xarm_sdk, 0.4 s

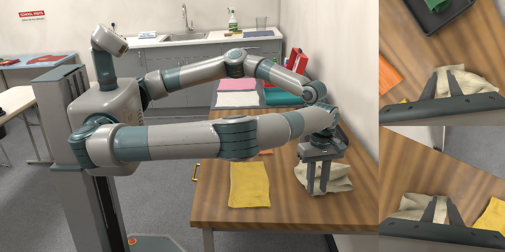R 743 -104 846, 0 0 -100, -97 -24 0, 31. L 757 101 847, 0 0 -100, 91 -42 0, 31. Base. Camera 500 -989 1497, -16 89 -42, 99 13 -9
right.set_servo_cartesian([743.2, -104.4, 845.9, 179.9, 0.1, -76.2])
right.set_gripper_position(208)
left.set_servo_cartesian([756.6, 100.6, 846.9, -180.0, -0.3, 64.9])
left.set_gripper_position(204)
base.move(0.0, 0.0, 0.0)

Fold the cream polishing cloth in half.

right.set_servo_cartesian([742.9, -104.4, 831.3, 179.9, 0.0, -76.3])
left.set_servo_cartesian([756.2, 100.5, 832.3, -180.0, -0.3, 64.9])
base.move(0.0, 0.1, 0.0)
